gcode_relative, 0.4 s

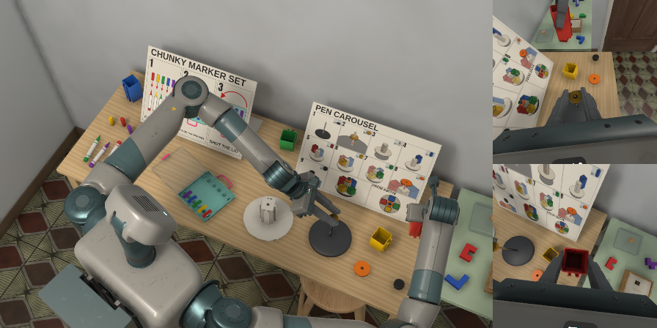R 726 -409 201, 34 21 -92, 53 -85 0, 51. L 595 -197 148, 31 -61 -73, -89 -46 0, 30. Base. Camera -187 -591 1775, 39 38 -84, 65 -76 -4

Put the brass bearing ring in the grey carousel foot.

T1 G91 G1 X0.0 Y0.0 Z0.0 A0.0 B0.0 C0.0 S41.3
T2 G91 G1 X-0.2 Y-0.5 Z-10.7 A0.0 B0.0 C0.0 S0.0
